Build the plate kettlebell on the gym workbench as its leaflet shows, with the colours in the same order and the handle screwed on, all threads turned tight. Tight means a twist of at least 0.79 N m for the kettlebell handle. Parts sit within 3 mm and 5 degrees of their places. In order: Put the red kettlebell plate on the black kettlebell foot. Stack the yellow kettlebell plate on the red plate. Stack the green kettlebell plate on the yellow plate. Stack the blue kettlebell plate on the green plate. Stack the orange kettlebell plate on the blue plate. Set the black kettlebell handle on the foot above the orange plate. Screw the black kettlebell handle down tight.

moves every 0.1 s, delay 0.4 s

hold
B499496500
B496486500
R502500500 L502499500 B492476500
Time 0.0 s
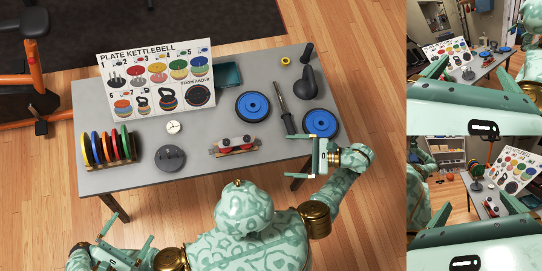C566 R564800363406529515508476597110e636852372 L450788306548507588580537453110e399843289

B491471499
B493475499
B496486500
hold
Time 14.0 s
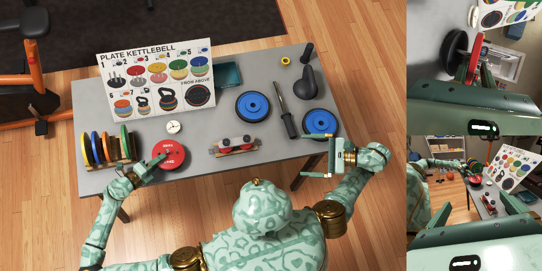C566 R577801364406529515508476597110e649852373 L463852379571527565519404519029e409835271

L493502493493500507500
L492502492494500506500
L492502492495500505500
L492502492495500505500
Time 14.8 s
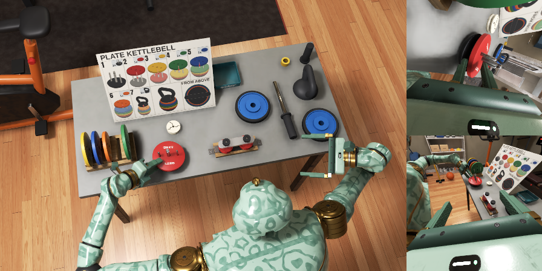C566 R577801364406529515508476597110e649852373 L457855374561556557540417539032e409831272

hold
hold
hold
L490496498502501505500
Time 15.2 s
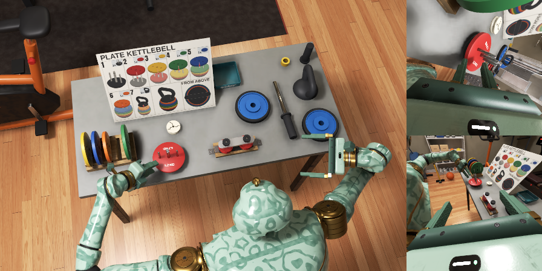C566 R577800364406529515508476597110e649852373 L454852371557562554544421543032e409829270

L480493497504501511500
L472491496505501515500
L468491496505502517497
L465489496505502517500
L465489496505501518500
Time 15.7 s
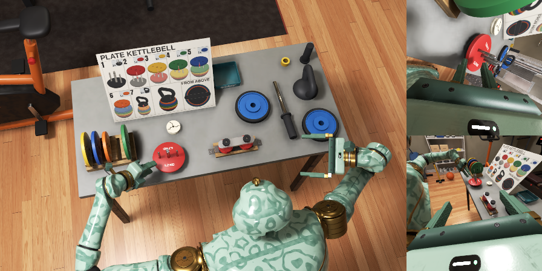C566 R577801364406529515508476597110e649852373 L452852371556563554547422542032e409828270

L465488495505501518500
L465487495505501518497
L465487496505501518500
L465487496504501518500
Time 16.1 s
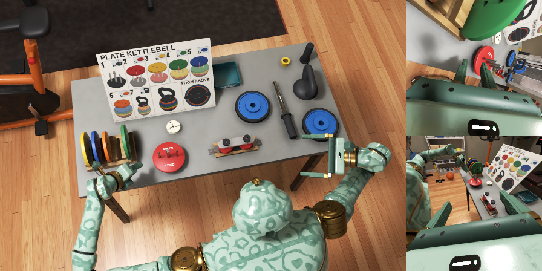C566 R577801364406529515508476597110e649852373 L437848369540571558567434534029e409825266

L466486496504501518500
L466486497504501518500
L465486498503501519500
L465487500503501519500
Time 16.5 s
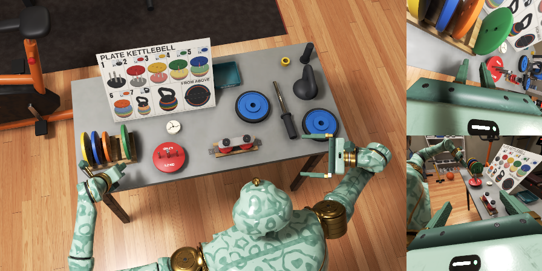C566 R577800364406529515508476597110e649852373 L422843367522575563583451529026e410823263

L466489503503501519500
L466491506502501518500
L470494508501501515500
L477497508501501512500
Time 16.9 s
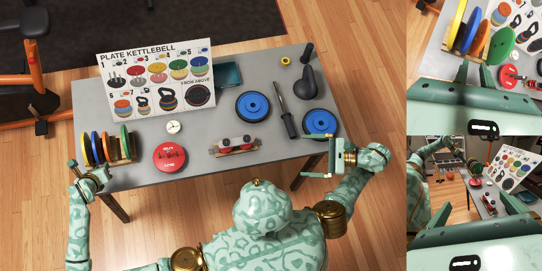C566 R577800364406529515508476597110e649852373 L408837366503575566593474525026e410822262

L487499505501501507500
hold
hold
hold
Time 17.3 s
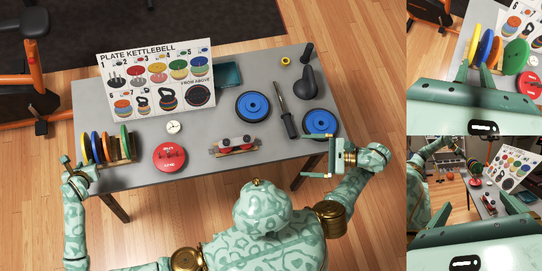C566 R577800364406529515508476597110e649852373 L394834369488572568597496522026e410823265

hold
L501503506500500500497
L501508513500501500500
L500513517e498502511
L499515518
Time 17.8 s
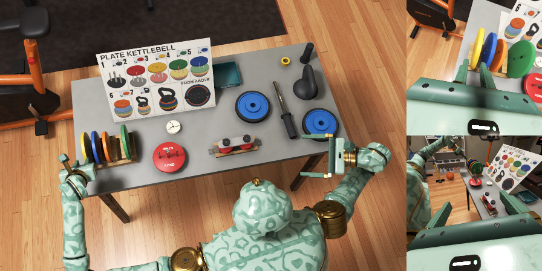C566 R577800364406529515508476597110e649852373 L392834370485571569598500521026e409824266

L498515517
L497517516
L497515514
L498511511501500501500
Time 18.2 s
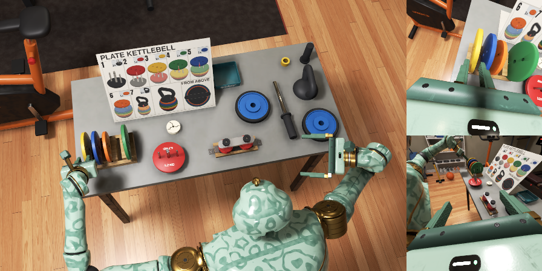C566 R577800364406529515508476597110e649852373 L392837374486571569598500521023e409825269

L499506506
hold
hold
L500499499500500500477
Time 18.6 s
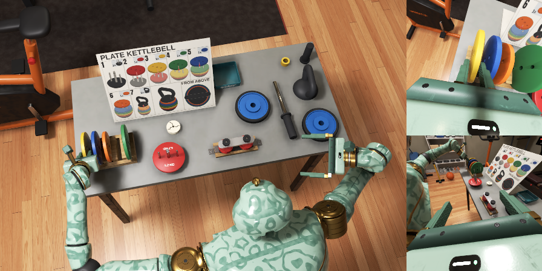C566 R577801364406529515508476597110e649852373 L391844381486571569598500520023e408827274

L500499500
hold
hold
hold
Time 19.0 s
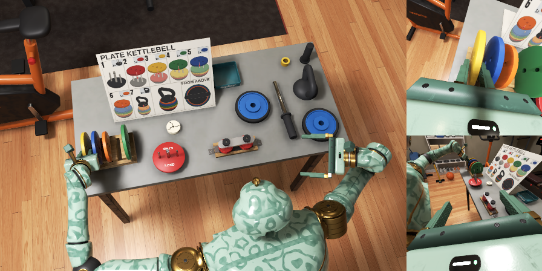C566 R577800364406529515508476597110e649852373 L391846383485571569598500520023e408827275

hold
L501490495
L502480491
L503466485
L505453482
L504444477506499500500
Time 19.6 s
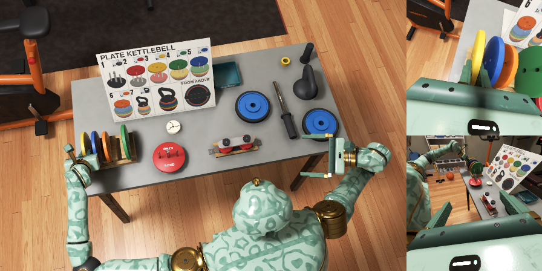C566 R577800364406529515508476597110e649852373 L391846383486571569598500520014e408827276

L502441475509499499500
L503441472511498496500
L508446471511499493500
L513455476510499490500
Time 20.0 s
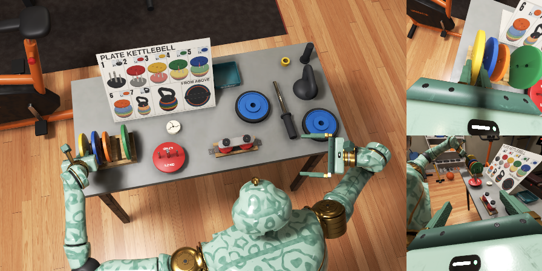C566 R577800364406529515508476597110e649852373 L392837378486573567598500520014e408825274

L518465482510500487500
L522476490508501484500
L525483496507503482500
L527491502505503482500
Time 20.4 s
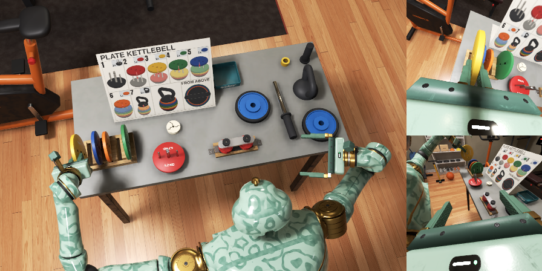C566 R577800364406529515508476597110e649852373 L393819369488568573597493522014e409821268

L528495505504503482500
L530499507503504482500
L531501508503505482500
L532503509502506482500
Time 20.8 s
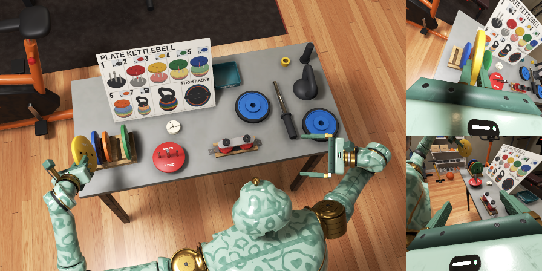C566 R577800364406529515508476597110e649852373 L401808363505561579593467519014e410820264

L533504509502506481500
L533505508502505481500
L533506507502505482500
L533506506501505482500
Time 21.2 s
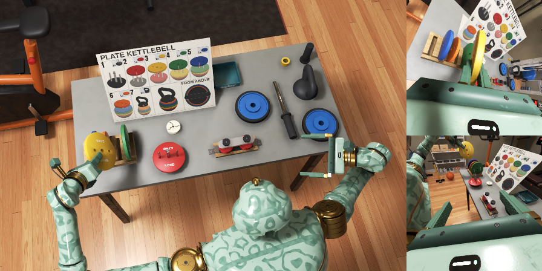C566 R577800364406529515508476597110e649852373 L413810367525556579582444514014e410821264

L533506505501506481500
L531506504502505481500
L531507503502504480500
L531507503502504481500
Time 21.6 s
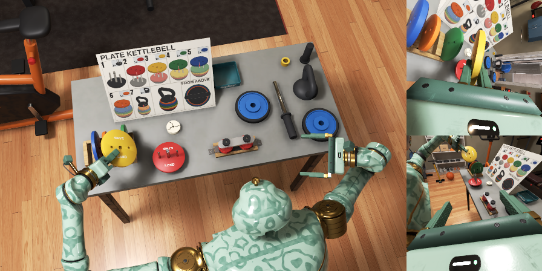C566 R577800364406529515508476597110e649852373 L427815371545546577565424508014e410822264

L530506502502504480500
L528506502502503480500
L527507502502503480500
L527510503502503481500
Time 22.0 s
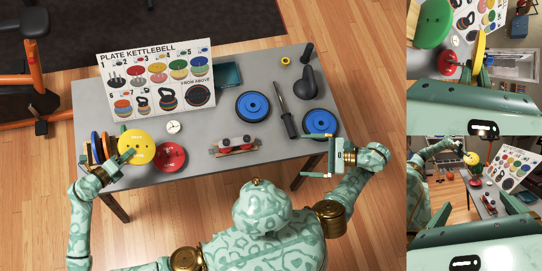C566 R577801364406529515508476597110e649852373 L440820374561532573542410504014e410824264

L526512505502502482500
L521514506502501488500
L515513507
L510509505
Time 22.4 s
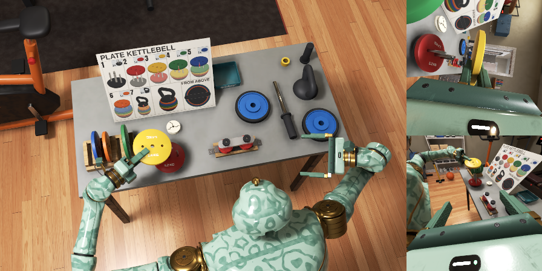C566 R577801364406529515508476597110e649852373 L451824375569515570519402502014e410826264

L506505503502500498500
L503502500
L501500499
L501498499502500498500
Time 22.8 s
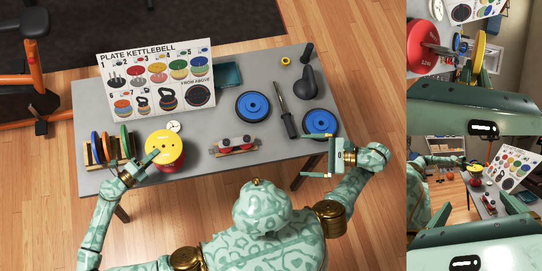C566 R577801364406529515508476597110e649852373 L460831378572501569500400501014e409831268

L501496500502500497500
hold
L501495499503500498500
hold
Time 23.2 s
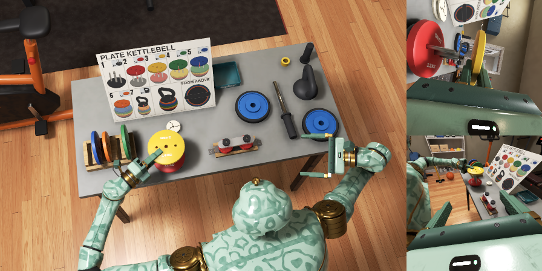C566 R577801364406529515508476597110e649852373 L462835379572501569500400501014e409832269

hold
L502498499502501499500
L502500499501502499500e499497502
L502503499e500500504
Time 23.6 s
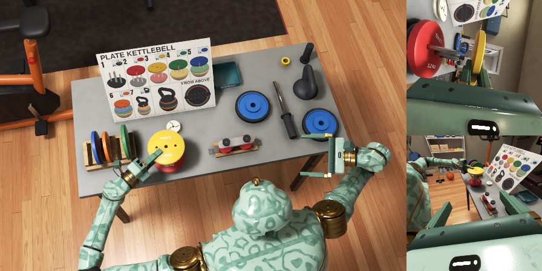C566 R577801364406529515508476597110e649852373 L462835379572499569499400500014e409833269

L501505499502500499500
L501507499
L501505500
L501506500
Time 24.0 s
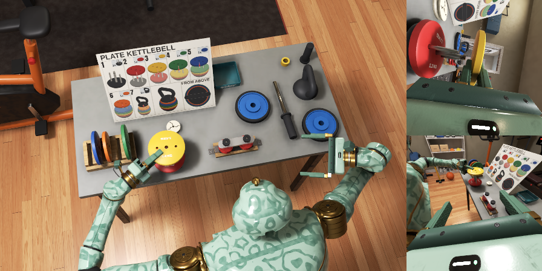C566 R577801364406529515508476597110e649852373 L462836379573499569499400500014e409832269

L501508499
L501509499
L501508499
L501504499
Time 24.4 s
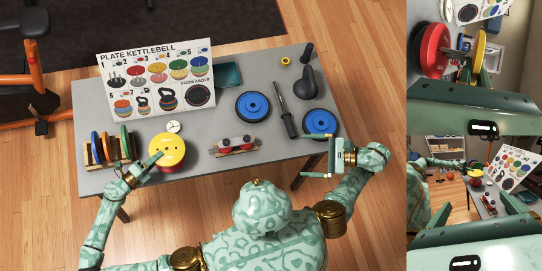C566 R577801364406529515508476597110e649852372 L462840379573500568500400500014e409833270

hold
hold
hold
hold
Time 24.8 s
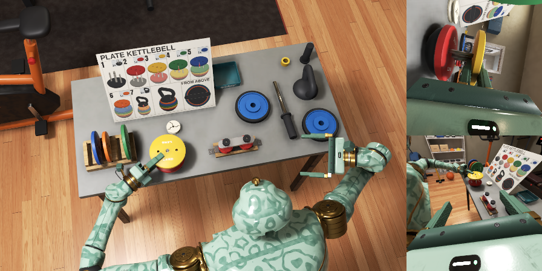C566 R577801364406529515508476597110e649852372 L462846379573500568500400500014e409835270

hold
L501494499
hold
L501494499
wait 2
L501497499500501500510
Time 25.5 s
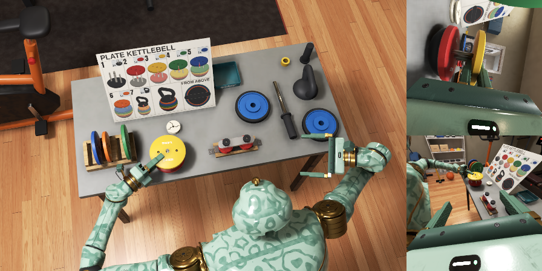C566 R577801364406529515508476597110e649852372 L462846379573500568500400500014e409835270

hold
hold
hold
hold
L502497500497500503500
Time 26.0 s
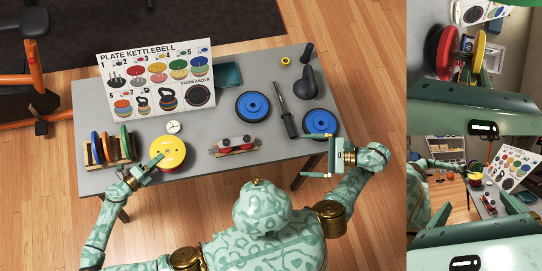C566 R577801364406529515508476597110e649852372 L462846379573501568501400501019e409835270

L503498500493500508500
L502501500490500511503
L501503499489500511506
L500505498489499512500
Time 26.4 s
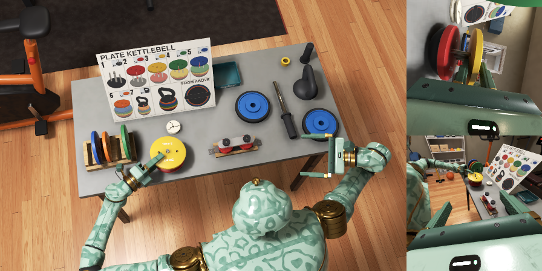C566 R577801364406529515508476597110e649852372 L462846379574501568501400501026e409835270

L498505497489499512500
L496504495489500511500
L493503493491500510500
L492502492492500509500
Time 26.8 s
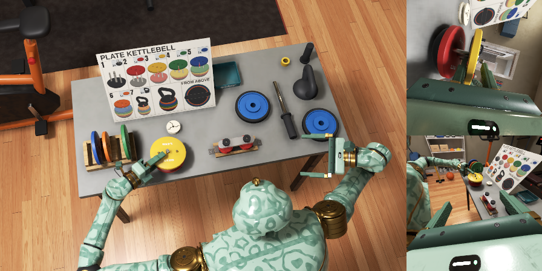C566 R577801364406529515508476597110e649852372 L463847379572521566515402514032e409831271

L491501491493500508500
L491501491494500506500
L491502491495499506500
L491501491495500506500
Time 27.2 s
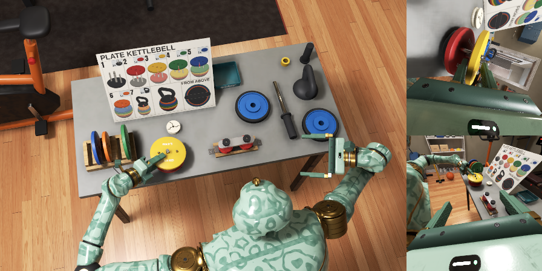C566 R577801364406529515508476597110e649852372 L462849378567541562530409528032e409829272

L491500490495500505500
L490494489496500504500
L488488488497500503500
L492491491498500502500
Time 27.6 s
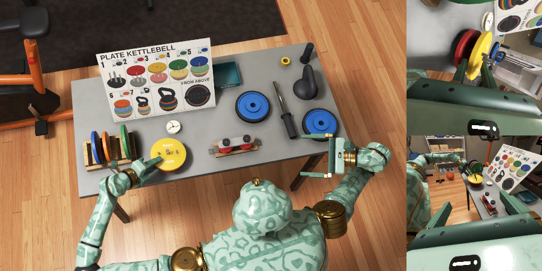C566 R577801364406529515508476597110e649852372 L458851374562553558539415536032e409827271

hold
hold
hold
hold
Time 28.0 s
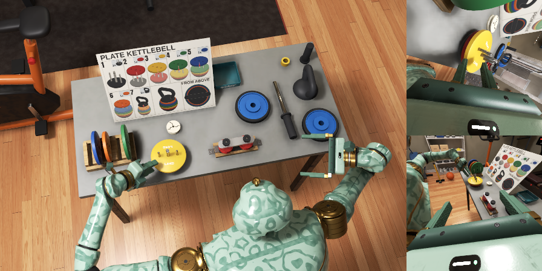C566 R577800364406529515508476597110e649852372 L453849370558561554544420542031e409826269

hold
L500501500
hold
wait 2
L496497500502501506500
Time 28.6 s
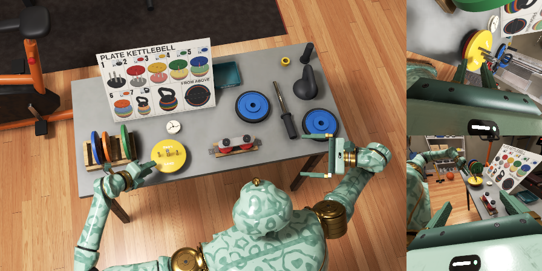C566 R577801364406529515508476597110e649852372 L453848369558561554545421542031e409825268

L491494500503502512500
L488492500504502516500
L488491501505502517497
L488491501505502517500
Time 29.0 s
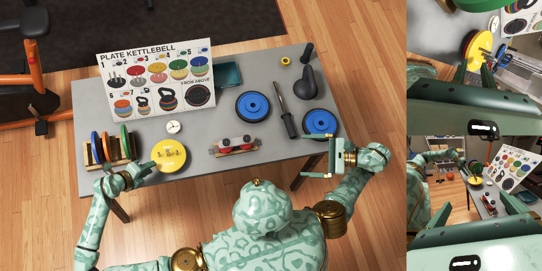C566 R577800364406529515508476597110e649852372 L452849370557562554545421542031e409825269

L488490501504502517500
L488490501504502517500
L488490501504502517500
L488490501504502518500
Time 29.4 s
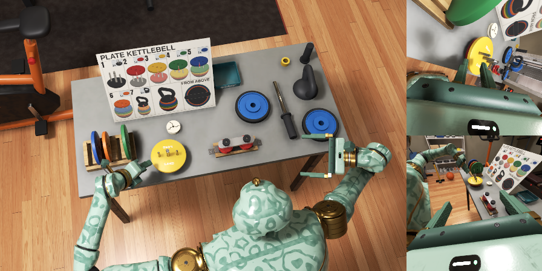C566 R577800364406529515508476597110e649852372 L447846370544570556563431535028e409824269

L488489502504502518496
L487489503505501517500
L488490503504501517500
L488490505504501518500e499494504
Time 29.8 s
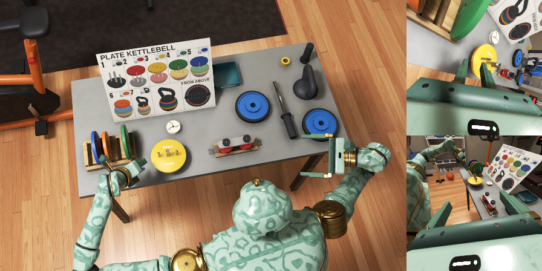C566 R577800364406529515508476597110e649852372 L442842371528575559580448529028e409823271

L488491507504501518500
L487491509504502517500
L488493510503502517500
L489494511503501516500
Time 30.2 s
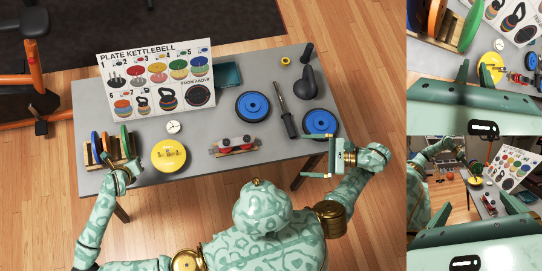C566 R577800364406529515508476597110e649852372 L437837372510577564591468525024e409822273

L491496510503500513500
L494498506502500508500
L498499502
hold
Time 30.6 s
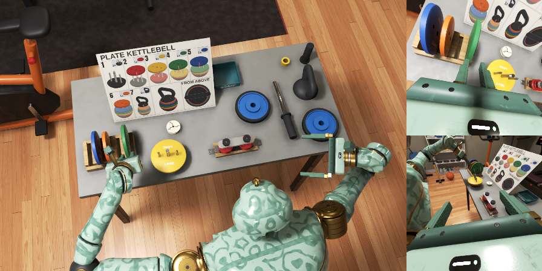C566 R577800364406529515508476597110e649852372 L431834376492573567597491521024e408820276

hold
L498506507
L496513515500501500500
L495519520
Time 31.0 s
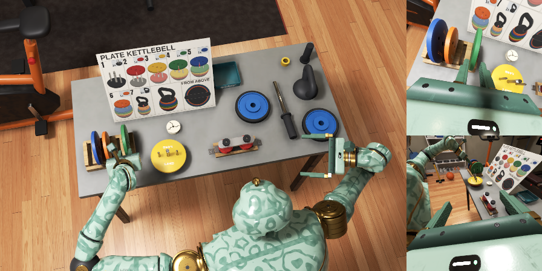C566 R577800364406529515508476597110e649852372 L429834379486571569598500521024e408820279

L496520520
L497518518
L497515515
L498509509
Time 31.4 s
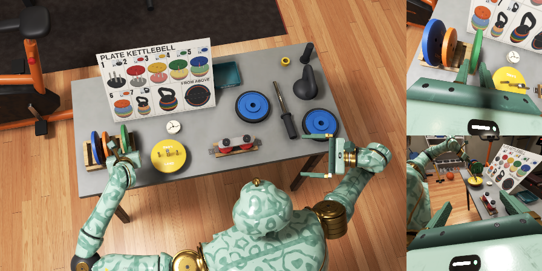C566 R577800364406529515508476597110e649852372 L428837383486571569598500520024e408821280

hold
hold
L500499499500500500476
hold
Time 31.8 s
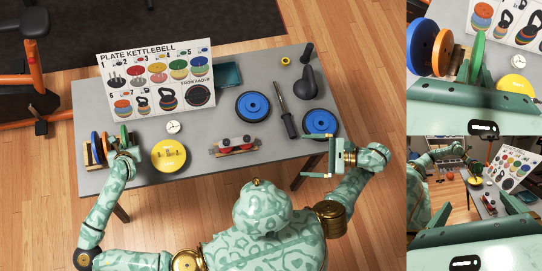C566 R577800364406529515508476597110e649852372 L427845390486571569598500520024e409823286

hold
hold
hold
hold
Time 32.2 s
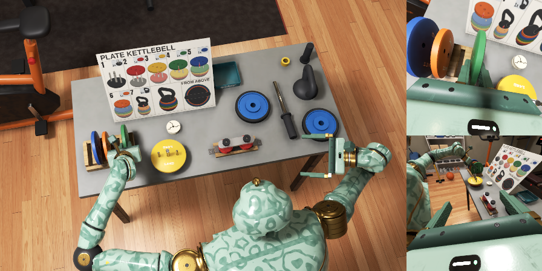C566 R577800364406529515508476597110e649852372 L427845390486571569598500519014e409824286

L501490495
L502480490
L504465485
L506455483504500500500
L509453484505501495500
L512462488506501489500
L514472494506501484500
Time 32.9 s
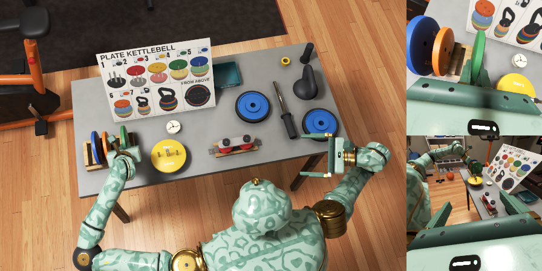C566 R577801364406529515508476597110e649852373 L427845389487573568598500520014e409823286

L515480498506501482500
L516482501507501481500
L516482501507500482500
L517483502507501481500e499502492
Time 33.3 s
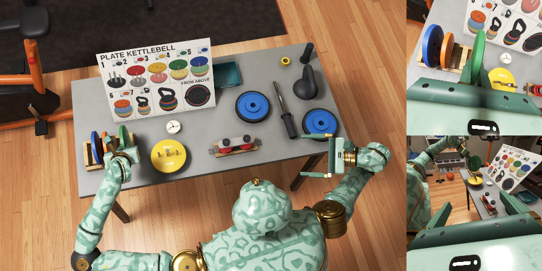C566 R577800364406529515508476597110e649852372 L430830383492573568598494519014e409819283

L518483503507501481500
L518484503507502480500
L518485502506502481500
L516488501506502481500
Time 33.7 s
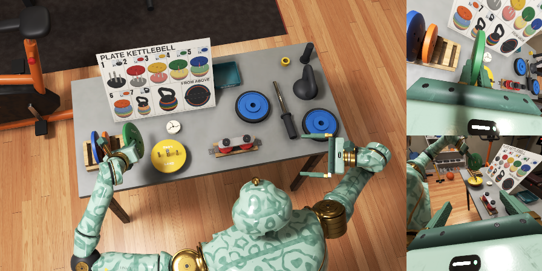C566 R577801364406529515508476597110e649852372 L436825383512568572593466517014e408821282

L516490499506502481500
L514494497505503480500
L512497494505504480500
L510500491504503480500
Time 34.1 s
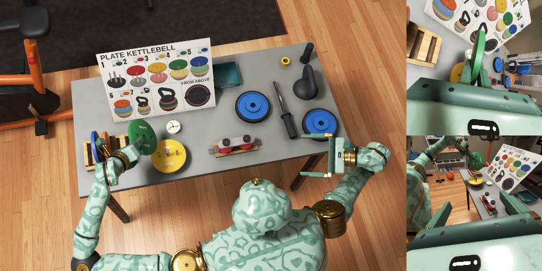C566 R577801364406529515508476597110e649852373 L444821385532558575580441512014e408822280

L509501489503503480500
L508501488503504480500
L508500488503504480500
L508500488502503480500
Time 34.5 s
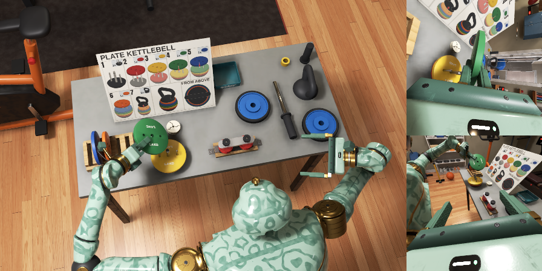C566 R577801364406529515508476597110e649852373 L451821385551541575558419505014e408825277

L508500489501503480500
L509503492501503480500
L511507495501502481500
L512512500501501487500
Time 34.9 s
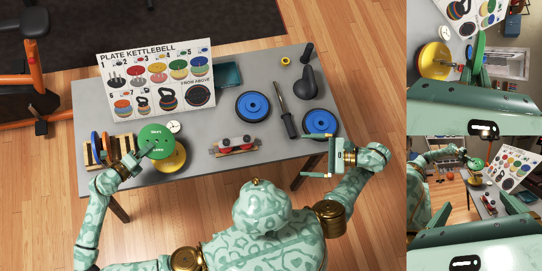C566 R577801364406529515508476597110e649852373 L455824380565523572532405501014e409827270

L512513504502501493500
L510511505
L506507503
L503503501
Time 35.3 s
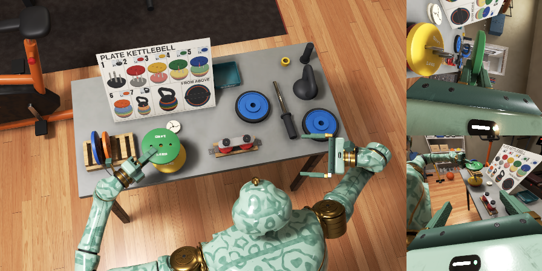C566 R577801364406529515508476597110e649852373 L458828377571504570505400501014e409828266

L502501500
hold
L501496499502500497500
hold
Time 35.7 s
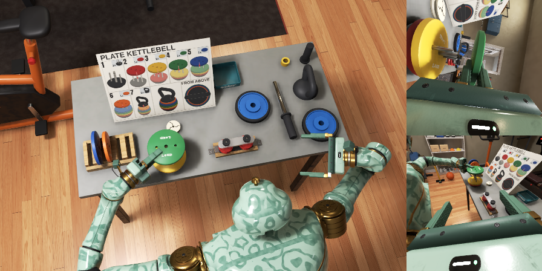C566 R577801364406529515508476597110e649852373 L462834379572501569501400500014e409831268

hold
L501495500503500498500
hold
L501497500
